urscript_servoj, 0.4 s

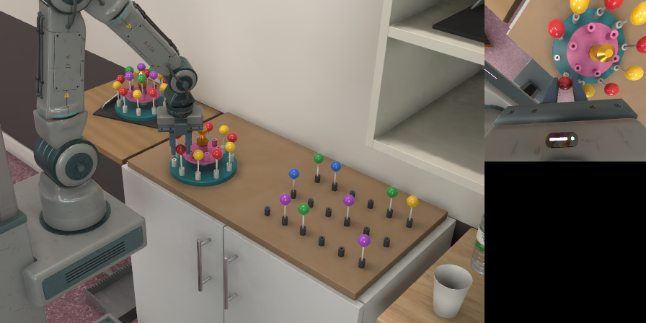R joints 5 1 -7 141 14 36 -75, 362 -37 116, 7 12 -99, 78 -63 -2, 26. Torso joints 460. Base. Camera -565 -1136 976, 61 58 -53, 69 -72 1
servoj([0.0929, 0.0254, -0.1298, 2.4532, 0.2387, 0.6309, -1.3030])
rq_move(195)
set_torso([0.460])
set_base([0.000, 0.000, 0.0000])

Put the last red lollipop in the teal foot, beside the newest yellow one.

servoj([0.0942, 0.0406, -0.1296, 2.4612, 0.2496, 0.6082, -1.3160])
rq_move(208)
